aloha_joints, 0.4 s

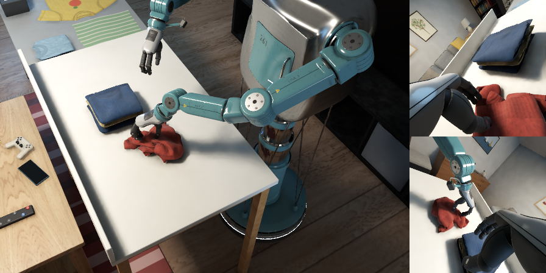R joints 12 59 -13 121 63 -61 -1, 423 -284 192, 7 5 -100, 82 57 9, 50, tips 15 15 124, 21 79 125, 4 79 125. L joints 62 -6 -86 50 38 -46 40, 539 -100 55, 0 0 -100, -87 50 0, 39, tips 15 -20 124, 21 -74 125, 4 -74 125. Torso joints 428. Base. Camera 869 804 1171, -34 -55 -76, -86 51 3
[1.087, -0.109, -1.494, 0.869, 0.664, -0.795, 0.705, 0.41, 0.015, -0.020, 0.124, 0.021, -0.074, 0.125, 0.004, -0.074, 0.125, 0.206, 1.038, -0.220, 2.118, 1.106, -1.071, -0.018, 0.52, 0.015, 0.015, 0.124, 0.021, 0.079, 0.125, 0.004, 0.079, 0.125, 0.428, 0.000, 0.000, 0.000]

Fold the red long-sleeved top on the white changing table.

[1.081, -0.108, -1.496, 0.870, 0.657, -0.791, 0.709, 0.25, 0.016, -0.028, 0.124, 0.021, -0.067, 0.125, 0.004, -0.070, 0.125, 0.206, 1.038, -0.220, 2.118, 1.107, -1.071, -0.018, 0.52, 0.015, 0.014, 0.124, 0.021, 0.080, 0.125, 0.004, 0.080, 0.125, 0.428, 0.000, 0.000, 0.000]
